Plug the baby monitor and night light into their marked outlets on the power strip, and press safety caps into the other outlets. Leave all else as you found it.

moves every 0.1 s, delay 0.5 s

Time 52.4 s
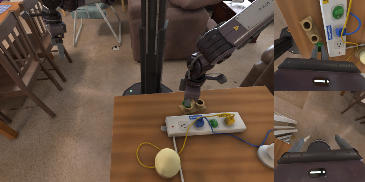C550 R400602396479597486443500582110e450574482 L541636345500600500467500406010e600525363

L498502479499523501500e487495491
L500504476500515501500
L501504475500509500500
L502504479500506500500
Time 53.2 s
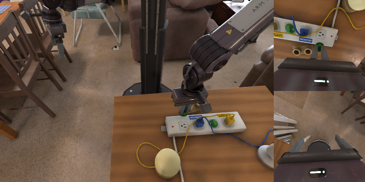C550 R400602397479597486443500582110e450574482 L536636332500600500401500487010e590521355

hold
L500499501
hold
hold
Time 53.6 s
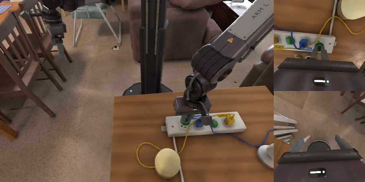C550 R400602396479597486443500582110e450574482 L536637324500600500400500493010e587521354

L500500501
L500501501
L500503501
L500504501
L500505501
L500505501
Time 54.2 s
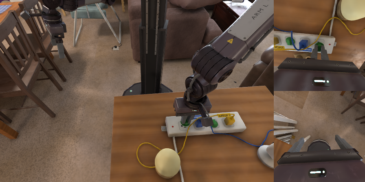C550 R400602396479597486443500582110e450574482 L536637324500600500400500493010e586521354

L500505501
L500504501
L500504501
L500505501
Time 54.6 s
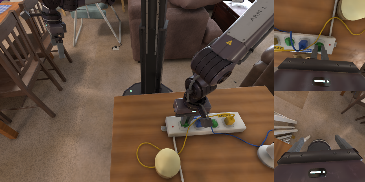C550 R400602396479597486443500582110e450574482 L536639324500600500400500493010e586522354

L500505501
L500504501
L500504501
L501505502
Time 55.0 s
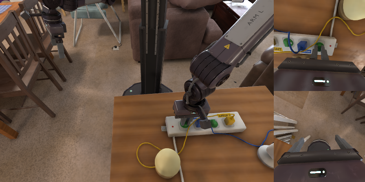C550 R400602396479597486443500582110e450574482 L536641324500600500400500493010e585523354

L501505502
L502505502
L503507503501501499500
L503509503
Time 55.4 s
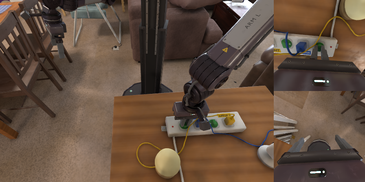C550 R400602396479597486443500582110e450574482 L536644324500600500400500493010e584525354

L504510504
L504512504
L505514504502500499500
L505516505
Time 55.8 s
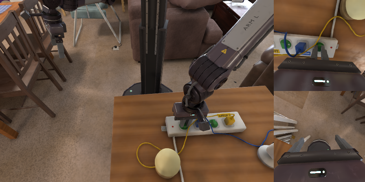C550 R400602397479597486443500582110e450574482 L536645324500600500400500493010e584525354

L506518505
L501501499500500500500
L501501501501500500500
hold
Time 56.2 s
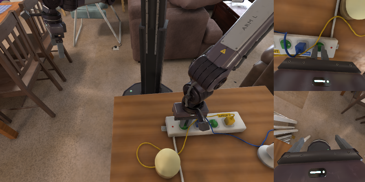C550 R400602397479597485443500582110e450574482 L536645324500600500400500494010e583526354

hold
hold
hold
L501498502502500499500
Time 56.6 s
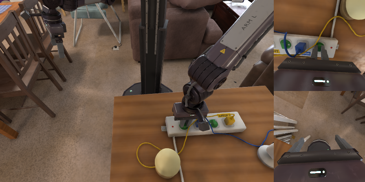C550 R400602397479597486443500582110e449574482 L536645324500600500400500494010e583526354

L501497502
L501496502
hold
hold
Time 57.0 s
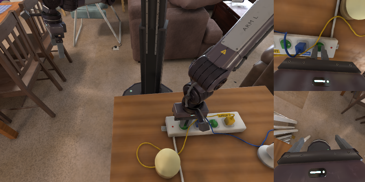C550 R400602397479597486443500582110e450574482 L536645324500600500400500493010e583526354

L501497502
L501499502502501499515
hold
R500501501 L501499502501500500500
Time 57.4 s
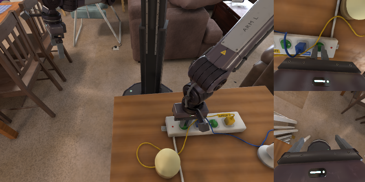C550 R400602396479597486443500582110e450574482 L536645324500600501400501493010e583526354

hold
hold
hold
L499499501
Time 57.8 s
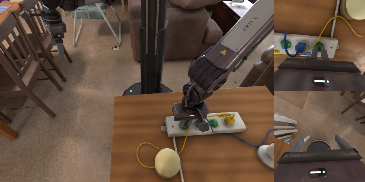C550 R400602397479597486443500582110e450574482 L536645324501600501400501494010e583526354

L499496501
L500491502
L500484506
L500478512500500500534
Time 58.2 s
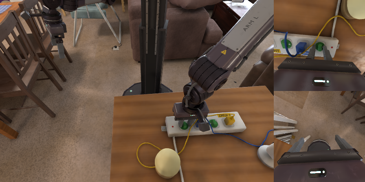C550 R400602396479597486443500582110e450574482 L537645324501600501400501494025e583526354

L498479526
L497481539
L496478545
L496472545e515489507
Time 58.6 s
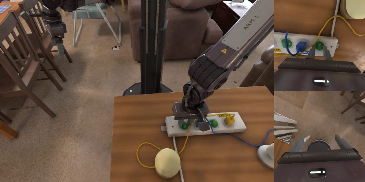C550 R400602396479597486443500582110e450574482 L536643324501600502400501494025e584525354

L496466542e513485506
L497465537
L498474526
L499485515
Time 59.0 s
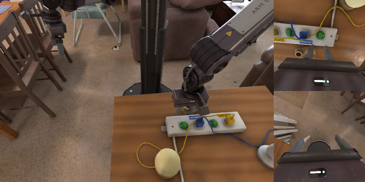C550 R400602396479597486443500582110e450574482 L536634334501600501400501494042e591521356

L499493507
hold
hold
hold
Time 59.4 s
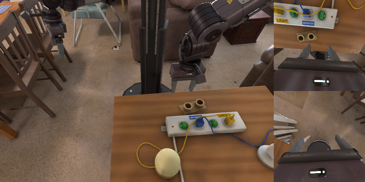C550 R400602397479597486443500582110e450573482 L535621352501600501400501494059e598515359

hold
hold
hold
hold
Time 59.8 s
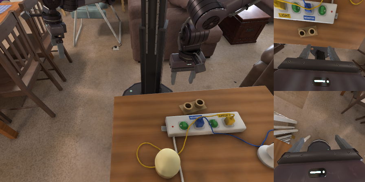C550 R400602396479597486443500582110e450573482 L534617356501600502400501494059e599514360

hold
hold
hold
hold
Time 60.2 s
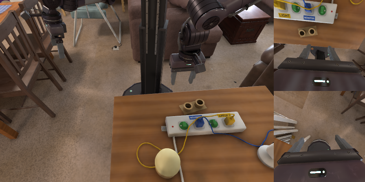C550 R400602397479597486443500582110e450573482 L534617356501600502400501494059e599514360

hold
hold
hold
hold
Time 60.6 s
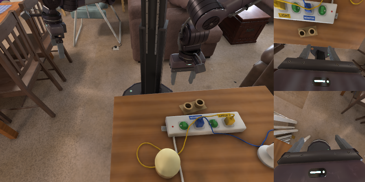C550 R400602396479597486443500582110e450573482 L534617356501600502400501494059e599514360

done
